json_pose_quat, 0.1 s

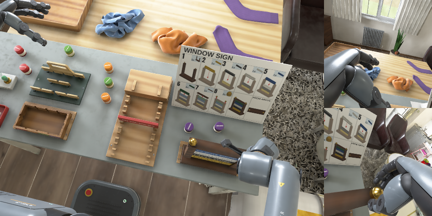R 399 -602 1081, -3 -2 -100, 76 -65 -1, 34, tips 17 22 123, 26 72 125, 6 72 125, -13 40 67. L 576 80 1317, 24 -70 -67, -94 -35 3, 96, tips 17 13 122, 29 -106 123, 6 -107 125, -18 -107 121. Base. Camera 197 -344 1858, 35 8 -93, 21 -98 0
{"right": {"position": [0.399, -0.602, 1.081], "rotation": [0.003, 0.909, 0.416, -0.015], "gripper": 0.034, "thumb": [0.017, 0.022, 0.123], "index": [0.026, 0.072, 0.125], "middle": [0.006, 0.072, 0.125], "ring": [-0.013, 0.040, 0.067]}, "left": {"position": [0.576, 0.080, 1.317], "rotation": [0.243, 0.753, -0.517, 0.326], "gripper": 0.096, "thumb": [0.017, 0.013, 0.122], "index": [0.029, -0.106, 0.123], "middle": [0.006, -0.107, 0.125], "ring": [-0.018, -0.107, 0.121]}, "base": [0.000, 0.000, 0.000]}

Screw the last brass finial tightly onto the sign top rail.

{"right": {"position": [0.399, -0.605, 1.081], "rotation": [0.000, 0.902, 0.432, -0.011], "index": [0.025, 0.072, 0.125]}}
